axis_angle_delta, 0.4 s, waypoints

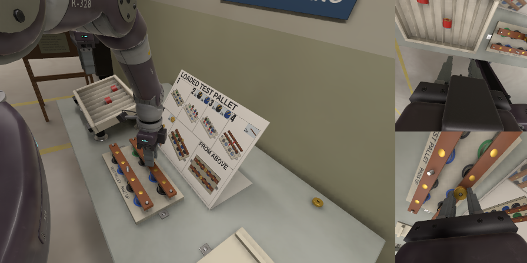R 394 131 66, 0 -1 -100, 67 74 -1, 29. L 320 440 266, 1 0 -100, 0 -100 0, 40. Base. Camera 192 -302 514, 54 61 -57, 79 -60 11

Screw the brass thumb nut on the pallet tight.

right position: 0.4 0.5 0.1; rotation: 0.02 -0.02 -1.00 38.8; gripper: 2.5
left position: 0.0 0.1 -0.1; rotation: -0.97 0.22 0.01 0.7
base: 0.0 0.0 0.0
